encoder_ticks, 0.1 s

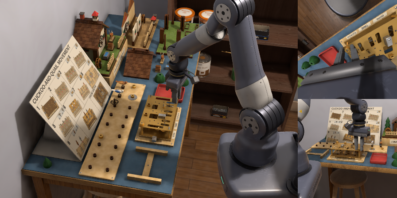R joints 50 33 104 0 44 159, 304 -292 82, -1 0 -100, 48 88 0, 21. Torso joints 532. Camera 461 956 1160, -3 -76 -65, -100 3 0
2616,2419,3228,2045,2549,3858,21,532

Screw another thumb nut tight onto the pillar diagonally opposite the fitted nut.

2614,2418,3230,2042,2548,3521,30,532
